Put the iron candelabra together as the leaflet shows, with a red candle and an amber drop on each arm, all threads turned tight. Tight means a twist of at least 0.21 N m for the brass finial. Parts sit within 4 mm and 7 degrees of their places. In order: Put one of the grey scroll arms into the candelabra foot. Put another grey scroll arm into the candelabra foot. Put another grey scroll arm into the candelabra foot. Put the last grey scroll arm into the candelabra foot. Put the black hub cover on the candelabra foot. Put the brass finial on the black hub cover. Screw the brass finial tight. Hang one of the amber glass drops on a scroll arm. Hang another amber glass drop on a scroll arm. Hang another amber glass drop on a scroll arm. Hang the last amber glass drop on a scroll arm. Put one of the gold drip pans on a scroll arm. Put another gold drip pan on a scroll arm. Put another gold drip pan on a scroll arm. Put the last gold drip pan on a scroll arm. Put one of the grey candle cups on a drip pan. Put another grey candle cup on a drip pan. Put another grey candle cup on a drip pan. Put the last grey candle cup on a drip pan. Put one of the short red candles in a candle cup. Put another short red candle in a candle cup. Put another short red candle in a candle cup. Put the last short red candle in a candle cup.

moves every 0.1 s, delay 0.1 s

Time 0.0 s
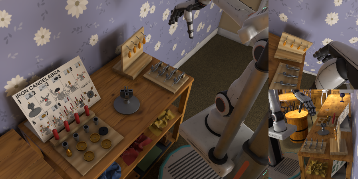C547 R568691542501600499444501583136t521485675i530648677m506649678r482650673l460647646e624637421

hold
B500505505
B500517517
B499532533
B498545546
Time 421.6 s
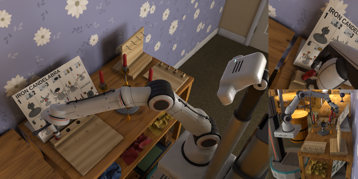C547 R403768424501600501439500579021t521537677i522597678m509562605r486557594l470556585e528679406

Ri500494500
Rt500504500i500494500
Rt500504500i500494500
Rt500504500i500493500
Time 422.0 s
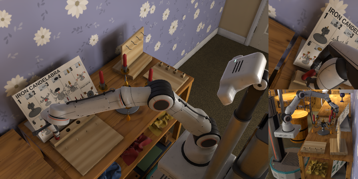C547 R403768424501600501439500579013t521542677i522590679m509562605r486557594l470556585e528679406

Rt500504500i501493500
Rt500504500i501496500
Rt500504499i501495498r500500499l500500499
Rt500509497i501490496m500500496r500500496l500500496
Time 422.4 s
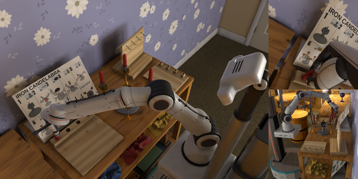C547 R403768424501600501439500579007t522545677i522584679m509562605r486557594l470556585e528679406

Rt501513496i502487495l501500496
Rm500500495r500500496l501501496
Ri502488496m500500495r500500496l501501496
Rr500500496
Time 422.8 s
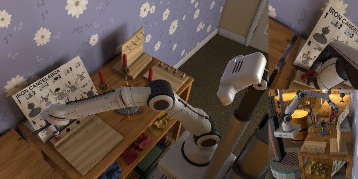C547 R403768424501600501439500579006t521545676i523583678m509562601r486557589l470556581e528679406

Rm500500496r500501496l500501497
R501497500m500500496r500501496l500501497
R501489500
R502480500m500500496r499501496l500501497
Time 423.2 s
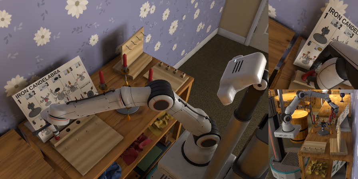C547 R403768424501600501439500579006t521545676i523583678m509563595r486558584l470558576e528679406

R504473501500501500500
R509470503500503500500m500500496r499502498l500501498
R521468508500509500500
R534467512500515500500m500501498r500502499
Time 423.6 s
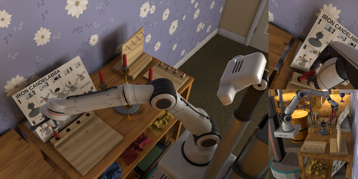C547 R405758424501600501441500580006t521545676i523583678m509563591r486559581l469559573e531677407

R544468515500519500500
R549470517500521500500
R551472519500523499500
R553474519501524498500
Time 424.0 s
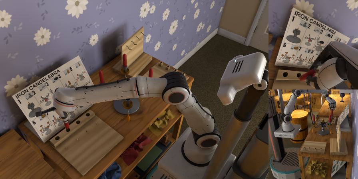C547 R422744430499600500464499593006t521545676i523583678m509564589r486560580l469559573e543668407

R554476519501524498500
R554477519500524498500
R555477520500524498500
R556479520501524498500t502513497r500501499
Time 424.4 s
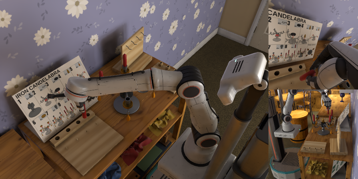C547 R442734438498600501495499600006t521545676i523583678m509564589r486560580l469559573e555662409

R555480520501525498500
R555481520500525497500
R556482521500525497500
R556484520501525497500
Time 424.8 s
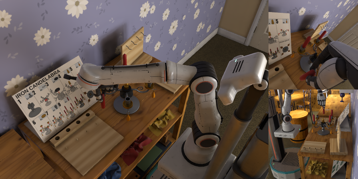C547 R468724447498600501535499594006t522546677i523583678m509564589r486561579l469559572e566659410

R551487518501523497500
R544491516500520498500
R532497513500515498500
R521502508500509497500
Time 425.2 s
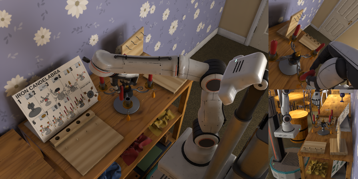C547 R490718454499600502564499576006t522546677i523583678m509564589r486561579l469559572e576657411

R510503504501504497500
hold
hold
hold
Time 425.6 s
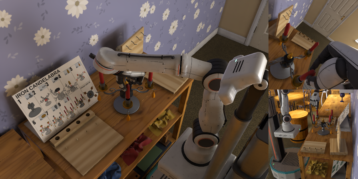C547 R496718456501600503571497571006t522546677i523583678m509564589r486561579l469559572e578657411

hold
R501501501499500501500
R501503502498500501500
R502503502498500501500
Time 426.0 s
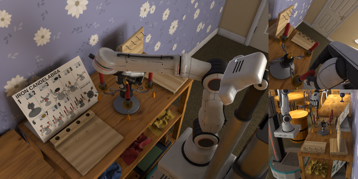C547 R496719456501600503571497571006t522546677i523583678m509564589r486561579l469559572e578657411

R501503501
R501502500
R501502500
R501503500
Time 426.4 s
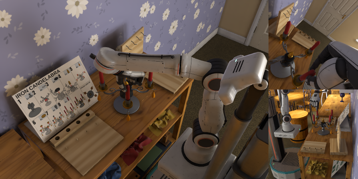C547 R496720457500600501571499571006t522546677i523583678m509564589r486561579l469559572e578657411

R501504501
R501504501
R501504500
R501504500
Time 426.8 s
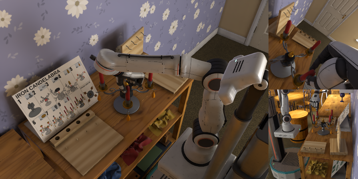C547 R496722457500600501571499571006t522546677i523583678m509564589r486561579l469559572e578657411

R501504501
R501504501
R501504501
hold
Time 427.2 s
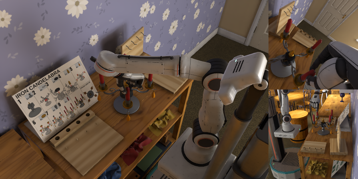C547 R496724457500600501571499571006t522546677i523583678m509564589r486561579l469559572e578657411

R501500500
hold
hold
Rt502510497i501492498
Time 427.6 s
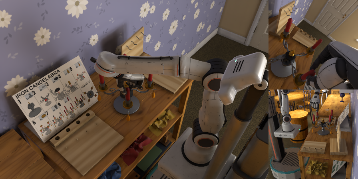C547 R496725457500600501571499571006t522546677i523583678m509564589r486561579l469559572e578657411

Rt500503499i500497499
Rt500499500i500501500
Rt500498500
Rt500498500i500501500
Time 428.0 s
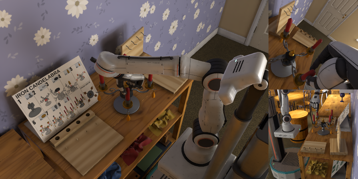C547 R496725457500600501571499571007t522545677i522584678m509564589r486561579l469559572e578657411

Rt500498500i500502500
Rt500495500i499507500m500499502r500499502l500499502
Rt500493500i499511500m500501505
Rt500495500m500499506r500497508l501497507
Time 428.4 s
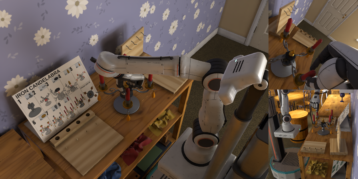C547 R496725457500600501571499571013t522541677i522587678m509564590r486561580l469559573e578657411

Rm499499510r500498506l501498505
hold
Rm499502505r500500503l500500502
R501498501m500500503l500500502
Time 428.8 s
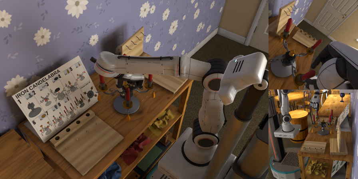C547 R496725457500600501571499571022t522536677i522597678m509562600r486558587l469556579e578657411

R501491501m500500503r500500503l501500502
R501481500t500501500r500500503l501500502
R501469500m500500502r500500503l501500502
R503464501r500500503l500500503
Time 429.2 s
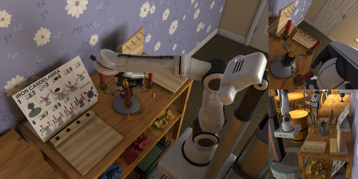C547 R496721457500600501570500571022t522536677i522597678m509562604r486558591l470556582e578657411

R507469505r500499502
R512478509m500500501
R521483515499500499500
R527486519
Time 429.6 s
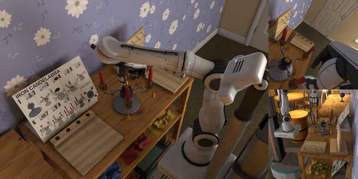C547 R498708459500600501570500571021t522537677i522597678m509562605r486557594l469556584e579657411

R523487516
R516488510
R508493505
hold
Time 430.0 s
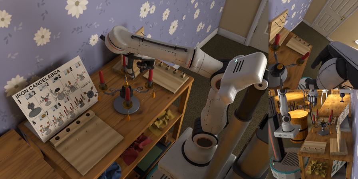C547 R508702465500600499570501571021t522537677i522597678m509562605r486557594l469556584e586656410

hold
hold
hold
hold
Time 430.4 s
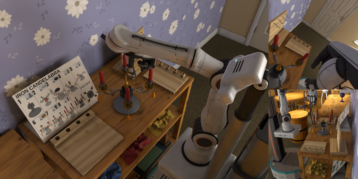C547 R508702466501600500571500571021t522537677i522597678m509562605r486557594l469556584e586656410

hold
hold
hold
hold
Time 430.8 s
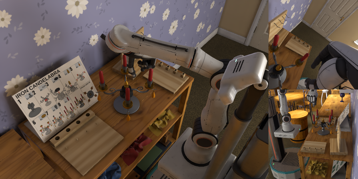C547 R508702466501600500571500571021t522537677i522597678m509562605r486557594l469556584e586656410

hold
hold
hold
hold
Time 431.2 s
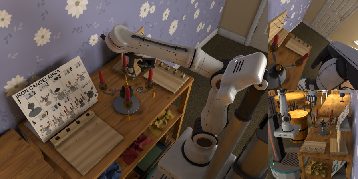C547 R508702466501600500571500571021t522537677i522597678m509562605r486557594l469556584e586656410

done
